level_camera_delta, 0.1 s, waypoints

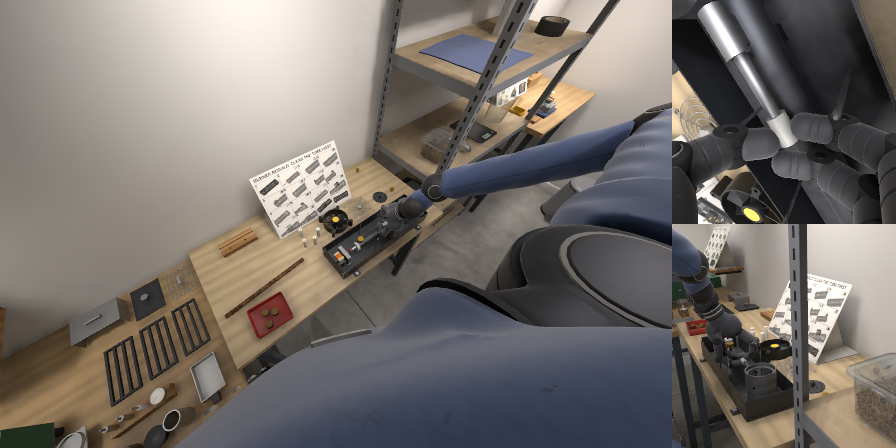R 200 822 571, -21 91 36, 2 37 -93, 0, tips 0 -14 159, 15 14 159, -15 2 156. Base. Head -24 55. Camera 1727, 0 82 57, 100 0 0

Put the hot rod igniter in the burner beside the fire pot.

R508500505501499499501t500508495i500489495m500501500 B500500500 E496498
